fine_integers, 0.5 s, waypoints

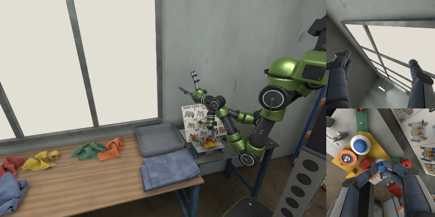R 469 137 127, -2 -14 -99, 58 -81 10, 10, tips 0 -14 145, 12 14 147, -12 13 147. L 561 327 570, 77 16 62, 60 13 -79, 126, tips 0 75 145, 12 -74 147, -12 -74 147. Base. Camera -218 1068 924, 72 -52 -45, -58 -81 -1
46890,13660,12681,28711,9167,-983,1005,0,-1376,14543,1152,1418,14688,-1151,1260,14686,56095,32671,57042,-7589,6145,-12606,12610,0,7515,14545,1152,-7403,14656,-1151,-7403,14656,0,0,0

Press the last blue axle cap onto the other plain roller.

46153,9053,15328,29213,8500,-172,2340,0,-2026,14544,1151,2104,14673,-1152,1999,14664,56104,32580,57051,-7544,6166,-12592,12610,0,7519,14542,1152,-7410,14652,-1151,-7410,14652,9,31,1
